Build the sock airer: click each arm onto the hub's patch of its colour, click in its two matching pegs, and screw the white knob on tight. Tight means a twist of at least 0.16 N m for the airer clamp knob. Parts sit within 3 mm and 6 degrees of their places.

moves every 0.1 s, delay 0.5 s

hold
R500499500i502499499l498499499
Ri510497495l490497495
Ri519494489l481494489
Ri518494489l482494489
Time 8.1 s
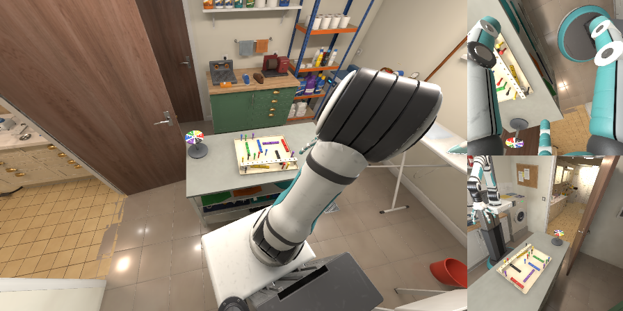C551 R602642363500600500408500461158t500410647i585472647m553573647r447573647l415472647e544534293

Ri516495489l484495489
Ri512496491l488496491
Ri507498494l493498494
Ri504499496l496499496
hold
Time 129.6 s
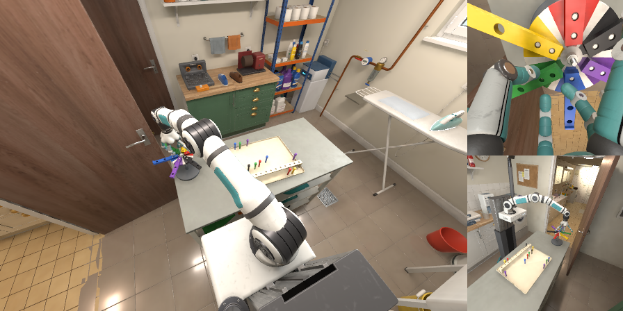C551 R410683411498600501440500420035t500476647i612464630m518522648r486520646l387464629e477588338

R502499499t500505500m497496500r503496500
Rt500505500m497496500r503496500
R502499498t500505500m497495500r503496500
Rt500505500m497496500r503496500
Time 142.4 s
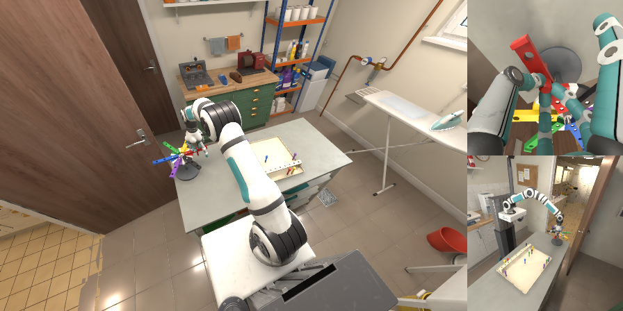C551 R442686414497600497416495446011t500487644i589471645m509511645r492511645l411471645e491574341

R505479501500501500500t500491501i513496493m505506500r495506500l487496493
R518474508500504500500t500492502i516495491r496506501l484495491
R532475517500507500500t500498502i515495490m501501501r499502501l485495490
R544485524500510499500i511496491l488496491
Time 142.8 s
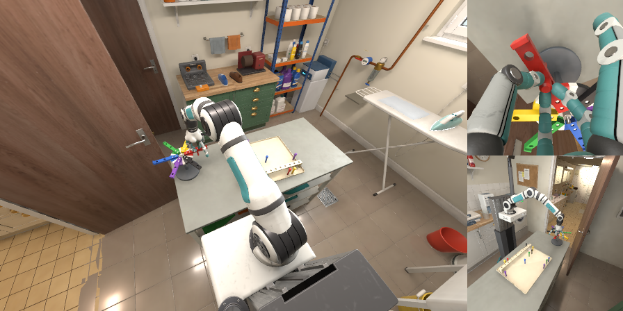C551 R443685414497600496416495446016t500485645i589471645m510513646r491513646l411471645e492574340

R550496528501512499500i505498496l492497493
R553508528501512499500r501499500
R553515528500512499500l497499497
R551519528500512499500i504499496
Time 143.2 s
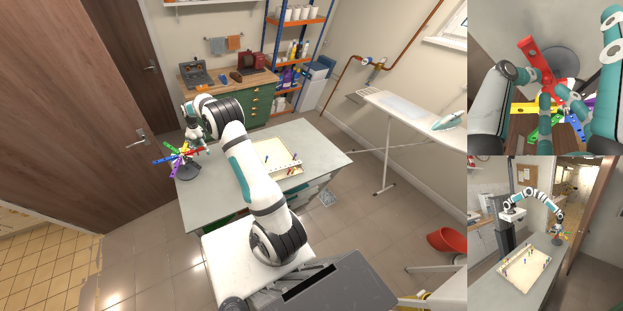C551 R446678415497600496415495448029t500477645i599468640m513518646r487518646l401468640e495570339

R550521527501511499500
R550522527501511499500i503499497
R550523527501512499500
R549524526501512499500
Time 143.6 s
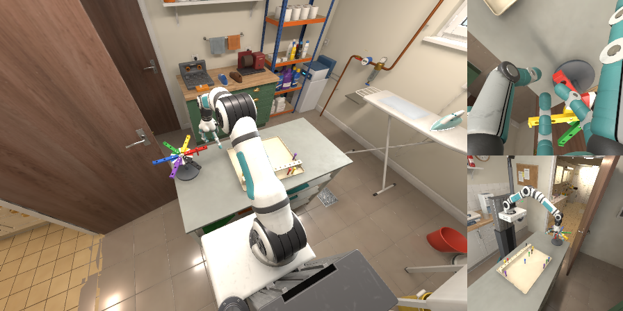C551 R466676427497600497407496463028t500478647i608465633m513517647r487518646l389464631e504570343

R549525526501511499500
R549526526502511499500
R548526525502511499500
R544523523501510499500
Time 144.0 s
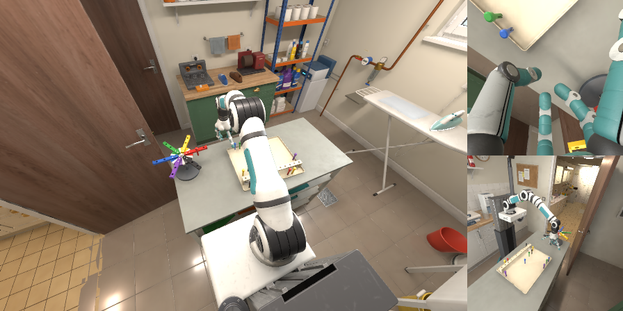C551 R488685439498600498402498480027t500478647i612464630m513517647r487518646l387463629e512578352

R538521521501509499500
R528515515501507499500
R519510509501504500500
R509504504501502500500
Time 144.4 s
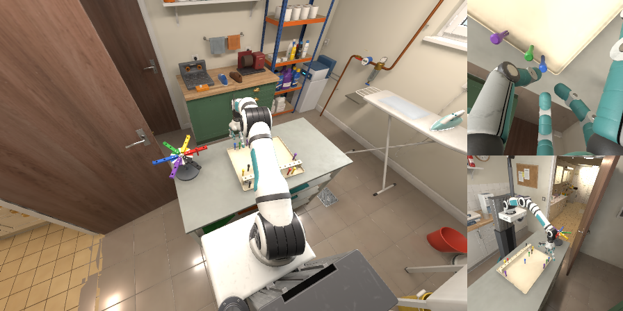C551 R509697451499600499400499498027t500478647i613463629m513517647r487518646l387463629e521592359

hold
hold
hold
hold
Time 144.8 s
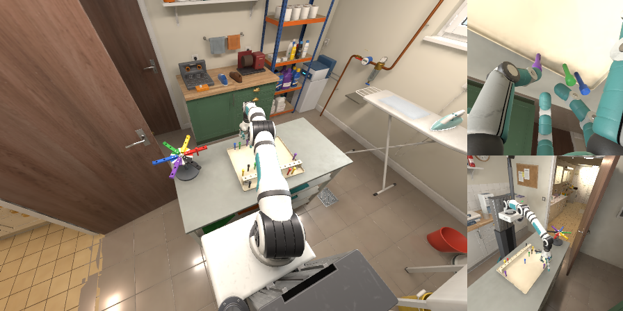C551 R525706460500600499401500511027t500478647i613463629m513517647r487518646l387463629e528610364

R499498498
hold
R499498498
hold
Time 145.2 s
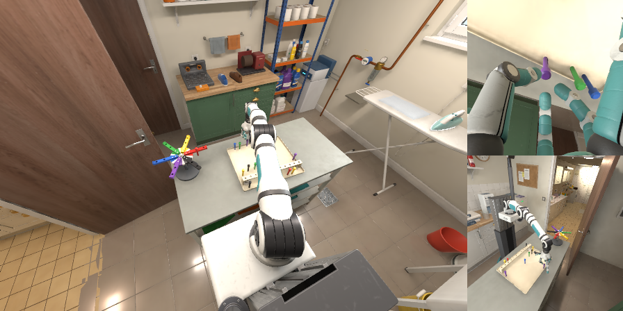C551 R528708462500600500401500513027t500478647i613463629m513517647r487518646l387463629e530613364

hold
hold
R500508498
R501517499t500502500m499499500r501499500
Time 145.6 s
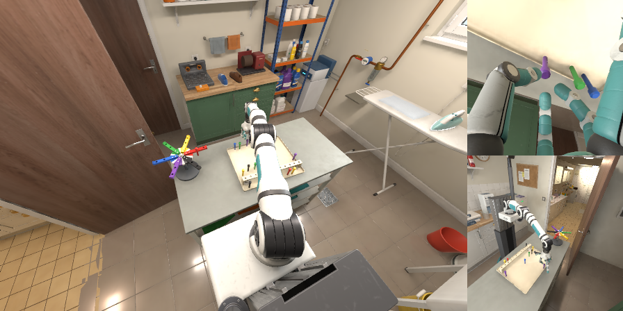C551 R527707461500600500401500513027t500478647i613463629m513517647r487518646l387463629e530613364

R501519499t500505500m497496500r502496500
R501514499t500505500
R500507498t500505500m497496500r503496500
Rt500503498m498497498r502498499
Rt500510494i496501504m494492495r506493495l504501504
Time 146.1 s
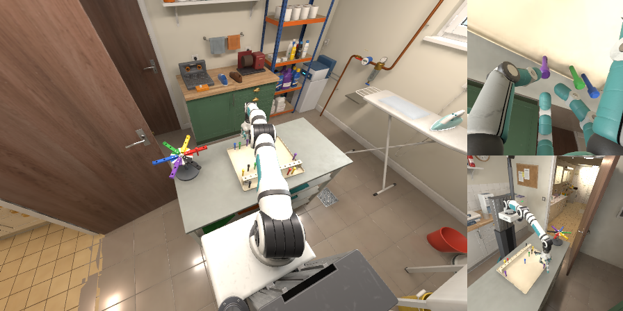C551 R527709461500600500401500513027t500478647i613463629m513517647r487518646l387463629e530614364

Rt500501500i501500500m499500500r501500500l499500500
Rt500504499i499501501m497497499r502497499l501500501
R500498499t500512494i498501502m493491494r506491495l502501502
R500489498t500523484i496501504m487482486r513482486l504501504
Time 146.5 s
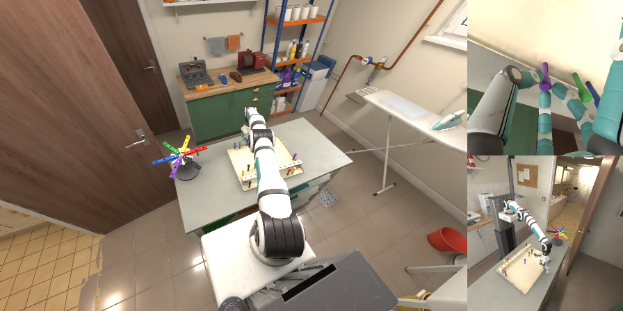C551 R527715461500600500401500513018t500484647i613463629m510514647r489514647l387463629e530620364

R499477497t500531475i495501504m482475478r518476479l506502505
R493465492500501500500i494502505r517476478l507502506
R484459485i494502505l506502505
R473459477500502500500i494502504l506502505
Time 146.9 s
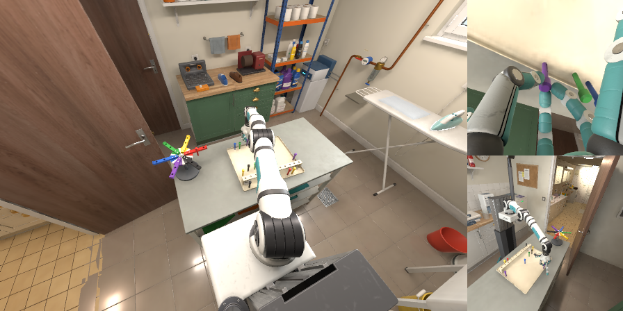C551 R527715461500600500401500513016t500485646i612464630m509513647r490513646l388464630e530620364

R465462470500503500500i496501503l504501503
R459465464500504500500
R456467462500504500500i497501502
R455470461499504500500i499500501
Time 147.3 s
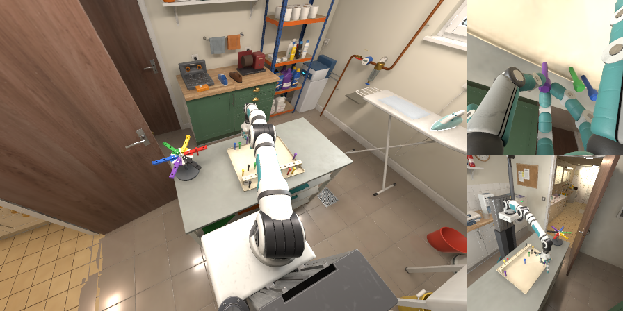C551 R526707460500600500401500513011t500487645i606466636m508511645r491512645l394466635e529610364

R455471460499504500500
R454473460499504500500i499500500
R453475459499504500500
R452478459499504501500
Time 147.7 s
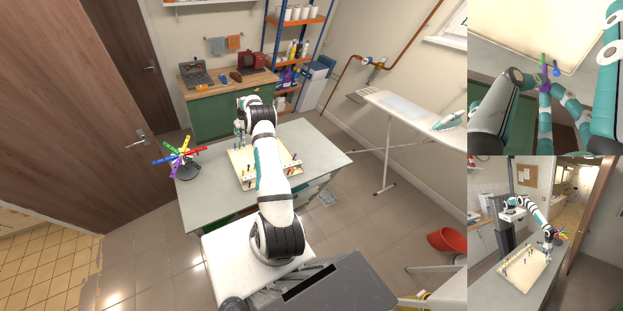C551 R512690449500600501402500518011t500487645i601467639m508511645r491512645l399467640e522584356

R452481458499504501500i497501502
R452484458499505500500i495502503
R451486458499505500500
R451489458500504501500i498501501
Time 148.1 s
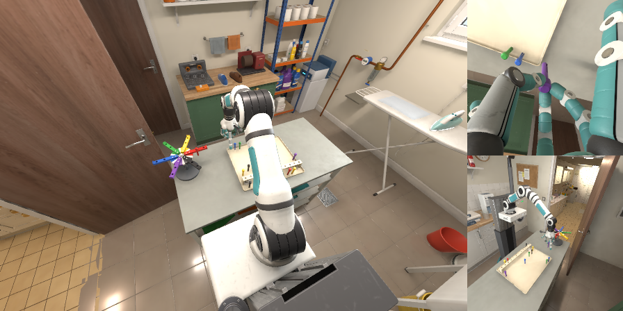C551 R492678432500600501403500524011t500487645i599468641m508511645r491512645l400467640e514566344

R451491457500504501500i499501500
R451492457499504500500
R450494457499504500500i498501501
R450496458500505501500i497501501
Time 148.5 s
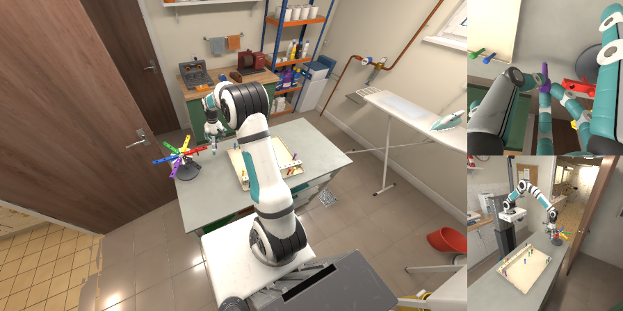C551 R470670414500600500405500530011t500487645i595469642m508511645r491512645l400467640e506557333

R451497457500505501500
R454498459499504501500
R458499462499504501500
R467499471
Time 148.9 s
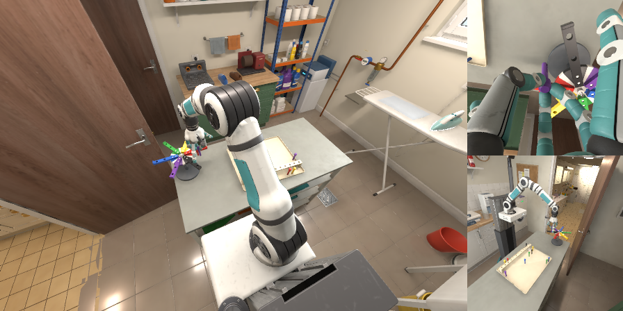C551 R448666395501600500407500537011t500487645i592470644m508511645r491512645l400467640e499552323

R478499480500502500500
R490499490
R498499496
hold
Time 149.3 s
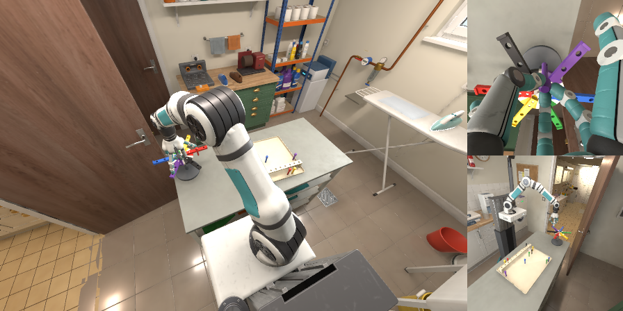C551 R426665377500600500410500543011t500487645i589471645m508511645r491512645l400467640e491552316

hold
hold
hold
hold
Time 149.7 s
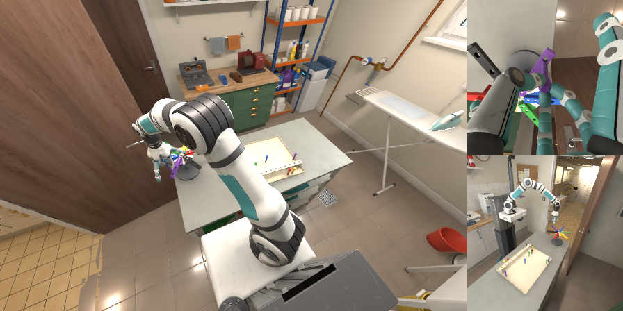C551 R415665368501600500411500546011t500487645i589471645m508511645r491512645l400467640e486554313

R503499500
hold
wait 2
R502508499501500502500
R502517498501500503500
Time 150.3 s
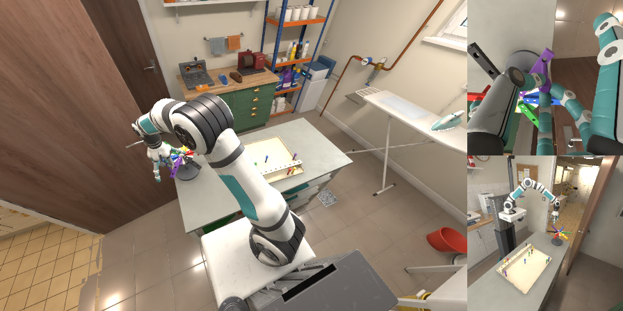C551 R415665368500600500411500546011t500487645i589471645m508511645r491512645l400467640e486554313

R502517498501500502500
R502512499
R502506500
R502501500500500501500
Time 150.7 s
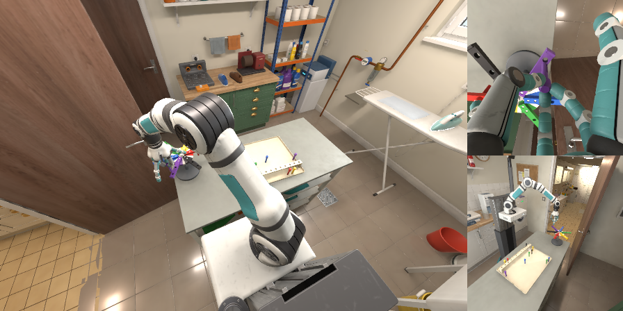C551 R415665368500600500411500546011t500487645i589471645m508511645r491512645l400467640e486554313

Rt500529477r517475478
hold
R501500499
R501507499
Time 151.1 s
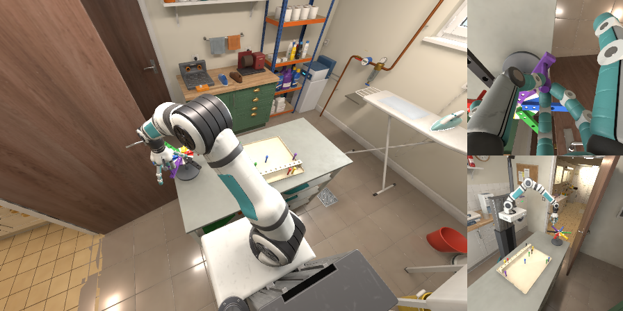C551 R415672368498600502411497546011t500487645i589471645m508511645r491512645l400467640e485555313

R501515499
R501521499
R502523499
R502520500
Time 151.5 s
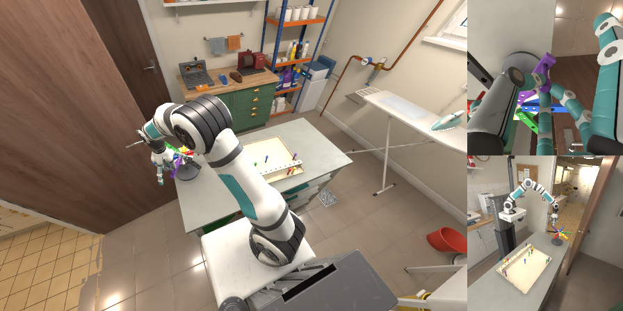C551 R415673368497600501411497546011t500487645i589471645m508511645r491512645l400467640e485555314

R502516500
R502512500
R503510500
R503510500
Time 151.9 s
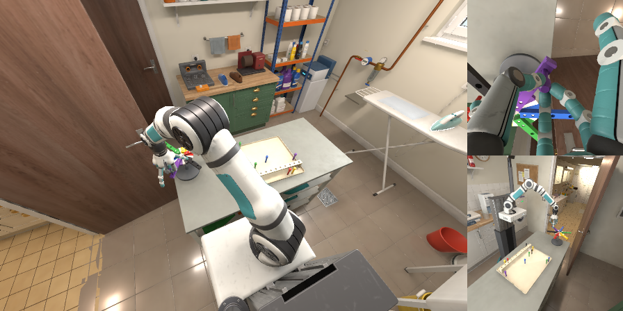C551 R415679368497600501411497546011t500487645i589471645m508511645r491512645l400467640e483557315

Rt500530476r517477480
hold
hold
R502506500t500516490m491487491r509487491
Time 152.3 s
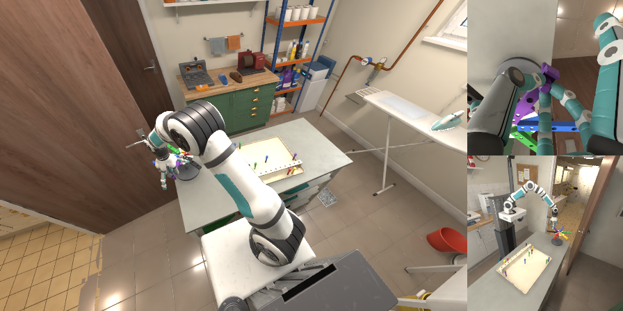C551 R415686368497600502411496546011t500487645i589471645m508511645r491512645l400467640e481560317

R502503500t500499500m500499500r500499500
R502501499m500501500r499500500
R502499499r500501500
R502498499t500500499m500501500r500501500
R502496499
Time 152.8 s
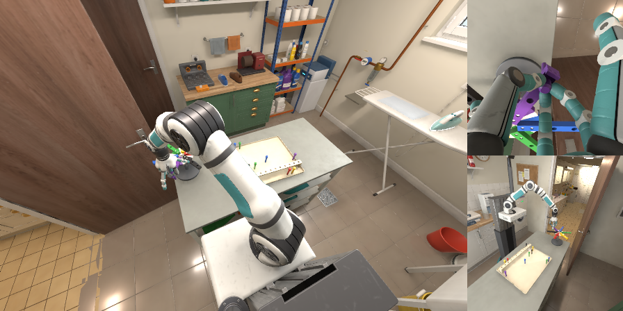C551 R415686369496600502411496546011t500488645i589471645m508511645r492512645l400467640e480561318

R504488500t500496500i502499499m503504500r497504500l499500499
R508479501t500492501i511496494m505506500r495506500l494498495
R524476506500501500500i516495491m505506500l495498496
R541477511500502500500t500497501m501502500r499501500l488496490
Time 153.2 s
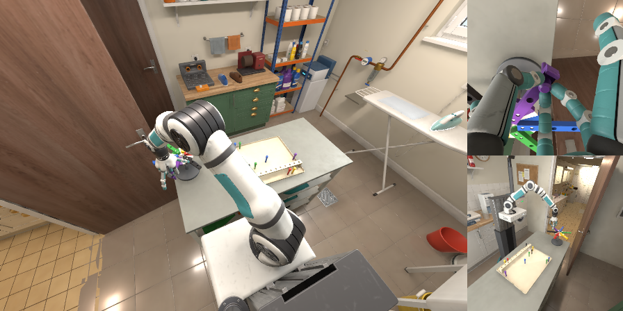C551 R415685368497600501411497546015t500485645i589471645m509513646r491513646l400467640e481560317

R554483516500503500500i512496491r501499501
R559490518500503499500i509497492m499499501
R561496518499503499500l493498494
R561499518499503499500i504498496l496499496
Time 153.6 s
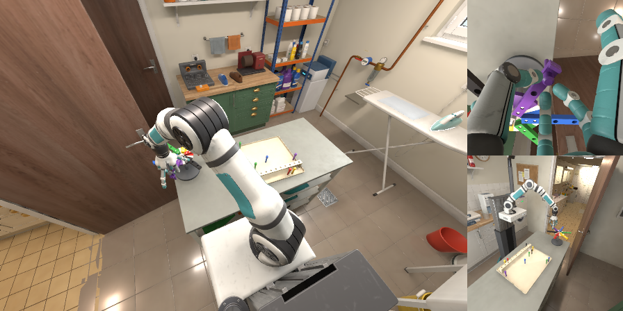C551 R418680369497600502411497546026t500480645i595469642m512517646r488517646l400467640e483558316

R562502518500503499500i502499498l496499496
R562503517500503499500l497499497
R562505517500503500500
R562507518500503500500
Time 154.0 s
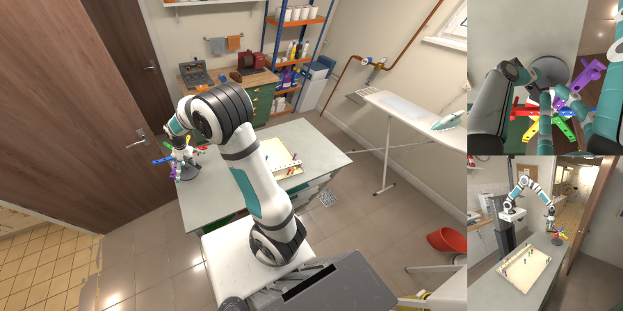C551 R441674376497600501413497550028t500478646i609465632m513518647r487518647l392465633e495549315

R561508518500503499500
R561509518500503499500i501500500l497499497
R561510518501504499500
R561511517501504499500
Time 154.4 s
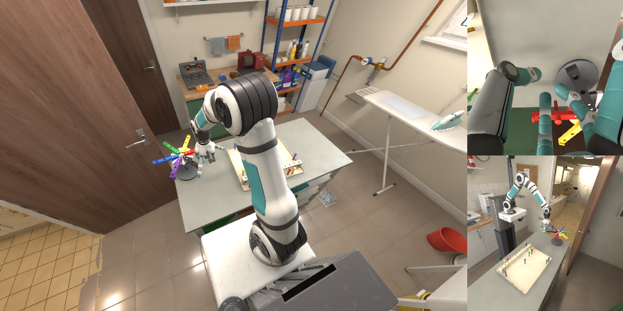C551 R467675383498600501416498554027t500478646i612464629m513518647r488517647l390464632e507545317

R560512517500503499500
R560512518500503499500
R560513518500503499500
R560513517500503499500
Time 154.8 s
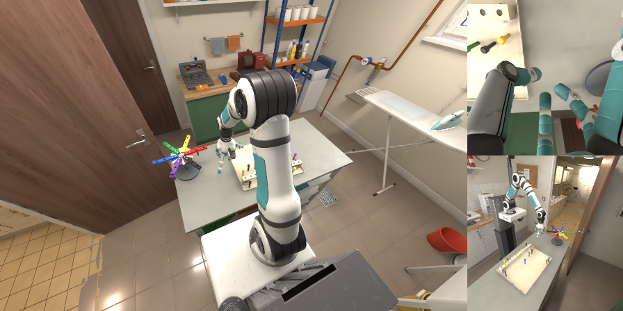C551 R494679392497600500418498558027t500478646i613463629m513518647r488517647l389464631e516545321

R560514517500503499500
R559514517501503499500
R559514517501503499500
R559514517500503499500
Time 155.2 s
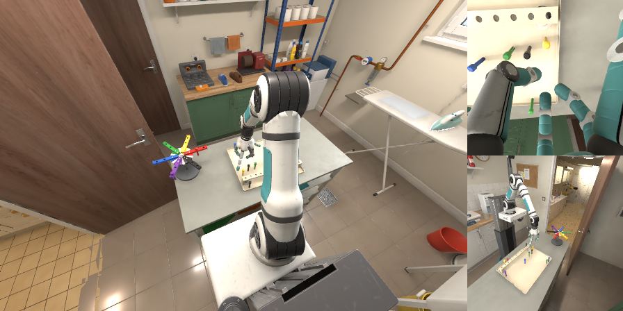C551 R520685399498600500421498562027t500478646i613463629m513518647r488517647l388464630e526548327

R559514517500503499500
R559514517500503499500
R559513517501503499500
R559513517501503499500
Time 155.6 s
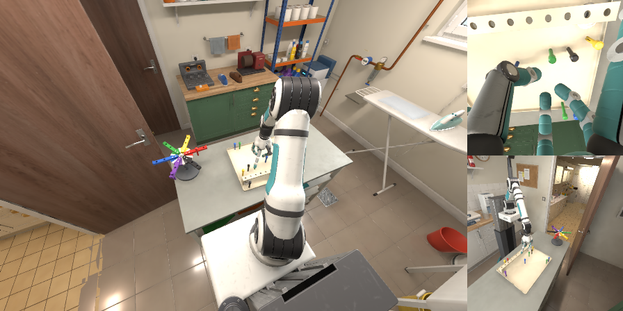C551 R546691407498600500424499565027t500478646i613463629m513518647r488517647l388464630e537554335

R559514517500503499500
R558514517500503499500
R554513515501503499500
R548511513501503499500
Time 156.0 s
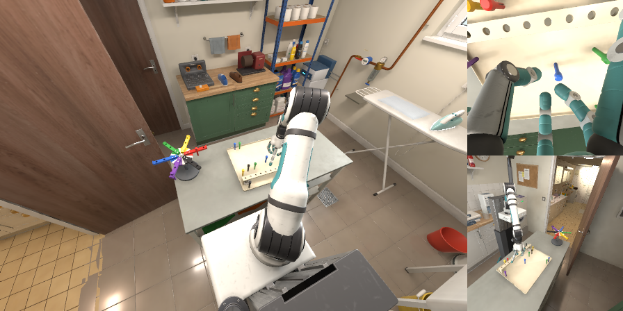C551 R572698415499600500427499568027t500478646i613463629m513518647r488517647l388464630e549564342

R535507510
R522504506500501499500
R511501502
hold
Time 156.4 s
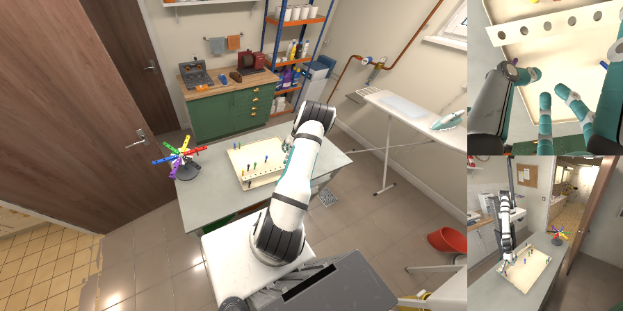C551 R597704423499600500430500572027t500478646i613463629m513518647r488517647l388464630e562578348

hold
hold
hold
hold
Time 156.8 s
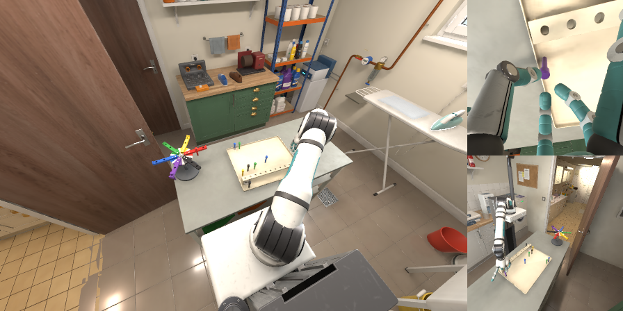C551 R611708426500600499432500573027t500478646i613463629m513518647r488517647l388464630e570591350

R498499499
R497498499
hold
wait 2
R499508499
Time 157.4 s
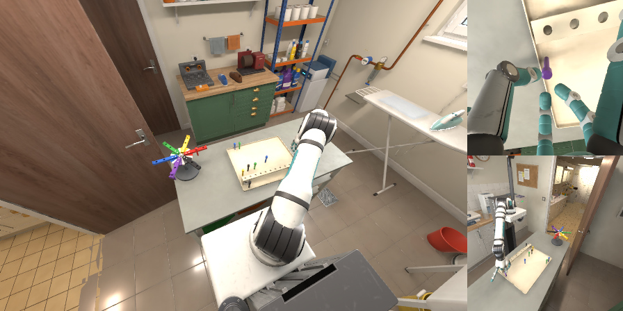C551 R612708427500600500432500573027t500478646i613463629m513518647r488517647l388464630e570591350

R499517499t500501501m498498500r501498500l499500499
R499518499t500504501m497495500r503496500
R499514498t500505500m497495499r503496500
R499507498t500506500m497496500r503496500
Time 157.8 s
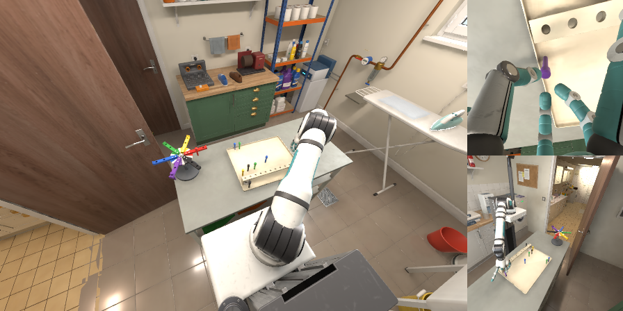C551 R611707427500600500432500573027t500478646i613463629m513518647r488517647l388464630e570591350

R499502499t500508496i499500501m495494496r504494496l499500499
Rt500501500i500499500m499499500r501498500l498499498
Rt500503498i499500500m498497498r502497498l498499498
Rt500507497i497501503m497495498r504495498l501500500
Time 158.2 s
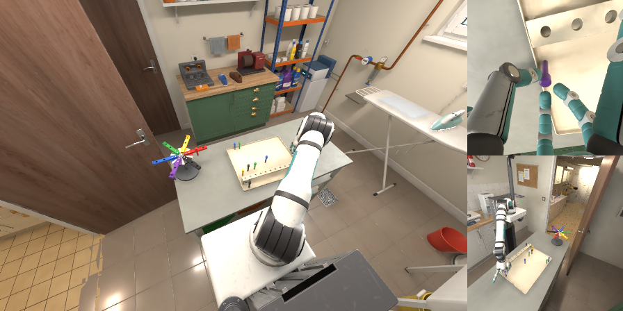C551 R611714427500600500432500573022t500480647i613463629m511515647r489515647l389464631e571595351

R500497498t500513493i495502504m494491494r507491494l504501503
R500489498t500522485i496502504m488484487r512483487l505502504
R497479498t500531476i495502504m483476479r517476479l504501503
R485474495500501500500i494502505l502501502
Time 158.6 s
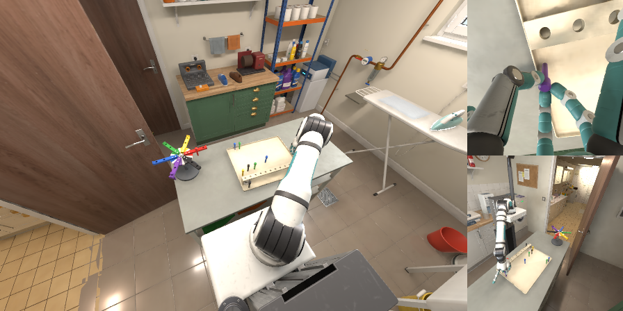C551 R611716427500600500432500573015t500484647i613463629m509513646r491513647l389464631e571597352

R471472492500502500500t500530476i494502505m483476479r517476479l501500501
R456474488500502500500i494502504m483476478r517476478
R445478485500503500500i497501502l501500501
R440480484500503501500
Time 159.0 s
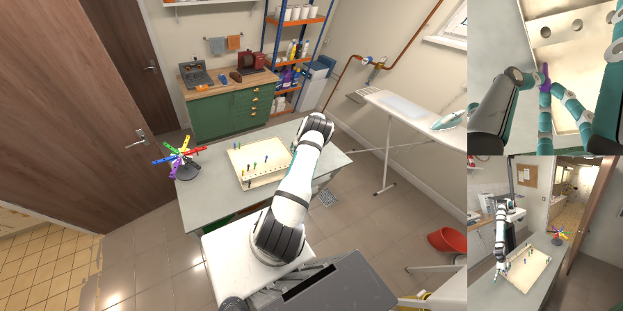C551 R611713427500600500432500573012t500486645i607465634m508511646r492512646l397466638e571595351

R440480484500503501500t500530476i497501502
R441481484500503500500
R440481484499503500500
R440481484499503501500
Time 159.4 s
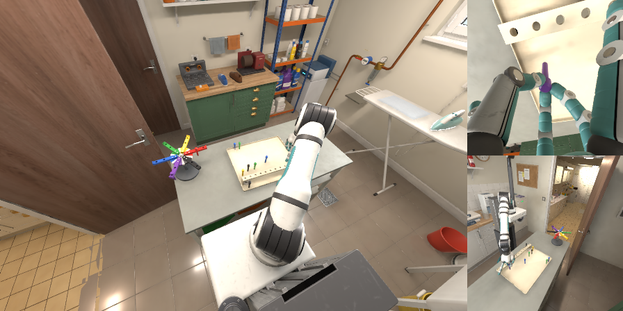C551 R596702423500600500434500575011t500487645i600468640m508511646r492511646l399467639e564581348

R441481484500503501500
R441481484500503501500
R440480485500503501500
R441481485500503500500
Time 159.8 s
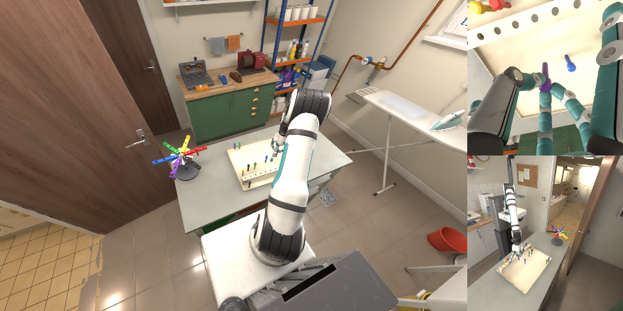C551 R570694417501600501438500578011t500487645i597468642m508511646r492511646l400467640e551565343

R441482484499503500500
R441482484499503501500
R441482485500503501500
R441484484500503501500
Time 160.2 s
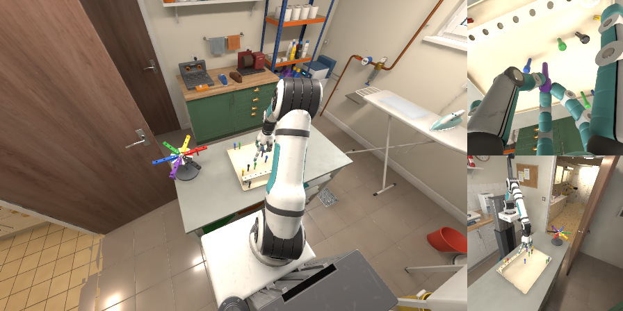C551 R544686410500600501442500581011t500487645i597469642m508511646r492511646l400467640e538555336

R440485484500503501500
R440486484500503501500
R440487485499503501500
R440489485499503501500
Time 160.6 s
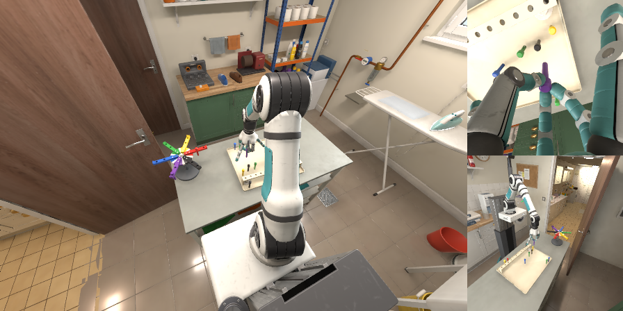C551 R518678404501600500446500584011t500487645i597469642m508511646r492511646l400467640e527549328

R440490485500503501500
R440490484500503501500
R440491484500503501500
R440493484500503501500
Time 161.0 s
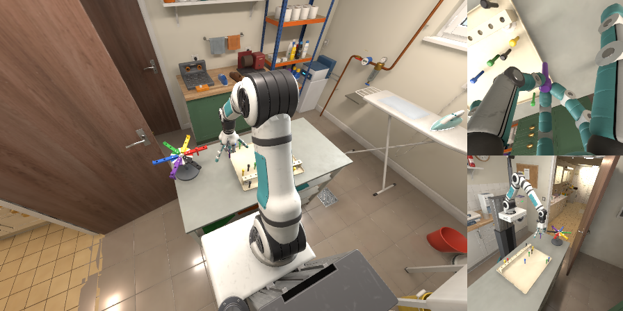C551 R491672398501600501450500587011t500487645i597469642m508511646r492511646l400467640e518545322

R440494484500503500500
R440495484500503501500
R441496484500503501500
R445497486500502501500
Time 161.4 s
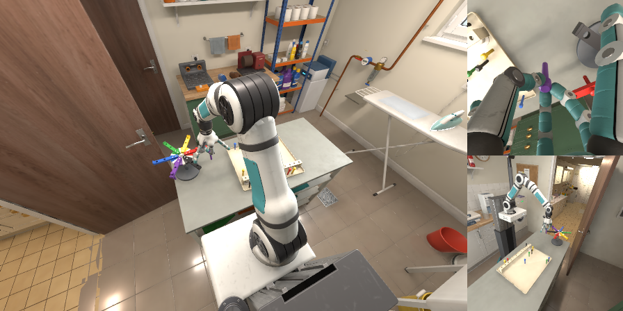C551 R464668391500600500454500589011t500487645i597469642m508511646r492511646l400467640e508546319

R450498487500502501500
R463499490500502501500
R477499493
R491498496
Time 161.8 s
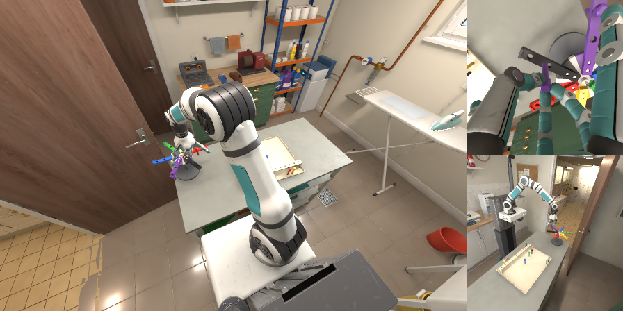C551 R437666384501600500458500591011t500487645i597469642m508511646r492511646l400467640e497550318

R499499499
R502499500
hold
hold
